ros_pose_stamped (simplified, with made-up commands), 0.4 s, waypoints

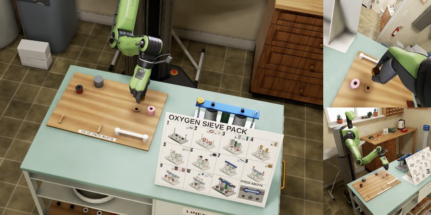R 549 -409 135, 0 0 -100, 54 -84 0, 13, tips 14 28 124, 15 67 125, 7 44 63, -10 43 56. Base. Camera 1563 -974 1500, -53 35 -78, 50 86 4
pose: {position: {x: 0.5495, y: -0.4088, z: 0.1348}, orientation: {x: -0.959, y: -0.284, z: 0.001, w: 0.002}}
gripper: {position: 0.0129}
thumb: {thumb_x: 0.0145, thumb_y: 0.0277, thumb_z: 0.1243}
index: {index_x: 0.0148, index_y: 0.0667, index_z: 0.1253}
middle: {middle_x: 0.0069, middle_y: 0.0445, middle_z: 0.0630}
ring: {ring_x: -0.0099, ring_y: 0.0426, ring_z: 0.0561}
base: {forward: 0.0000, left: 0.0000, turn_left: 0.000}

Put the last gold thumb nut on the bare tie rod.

pose: {position: {x: 0.5481, y: -0.4111, z: 0.1351}, orientation: {x: -0.959, y: -0.284, z: 0.000, w: 0.002}}
gripper: {position: 0.0000}
thumb: {thumb_x: 0.0153, thumb_y: 0.0397, thumb_z: 0.1214}
index: {index_x: 0.0165, index_y: 0.0549, index_z: 0.1224}
ring: {ring_x: -0.0099, ring_y: 0.0418, ring_z: 0.0566}
base: {forward: 0.0314, left: 0.0008, turn_left: 0.044}
